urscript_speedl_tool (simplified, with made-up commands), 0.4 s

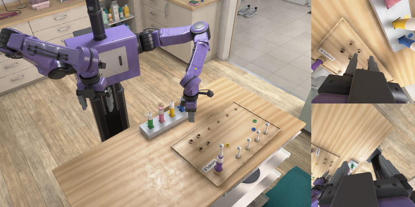R -254 638 735, 0 100 0, -99 0 13, 94. L 133 873 902, 7 100 -1, 16 0 99, 34. Base. Camera 1004, -3 65 76, 100 5 0

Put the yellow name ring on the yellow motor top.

right: speedl(in_tool([0.000, 0.000, 0.000, 0.00, 0.00, 0.00]), a=5)
right: rq_move(0)
left: speedl(in_tool([-0.206, -0.068, 0.107, 0.00, -0.10, 0.00]), a=5)
left: rq_move(164)
set_base([0.000, 0.000, 0.000])
